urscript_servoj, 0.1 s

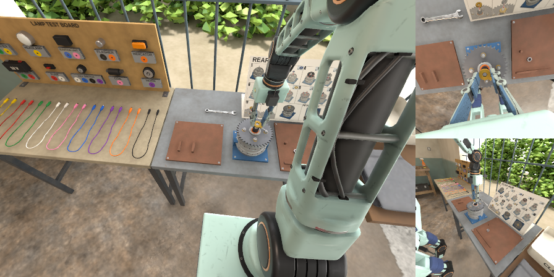R joints -3 22 -5 113 3 45 -11, 468 -5 177, -1 1 -100, 13 -99 -1, 31. Torso joints 415. Base. Camera -8 143 712, 57 6 -82, 11 -99 0
servoj([-0.0595, 0.3915, -0.0904, 1.9674, 0.0584, 0.7911, -0.1974])
rq_move(199)
set_torso([0.415])
set_base([0.000, 0.000, 0.0000])

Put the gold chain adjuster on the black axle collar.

servoj([-0.0585, 0.3965, -0.0902, 1.9659, 0.0590, 0.7871, -0.1985])
rq_move(205)
set_base([0.000, 0.000, 0.0001])
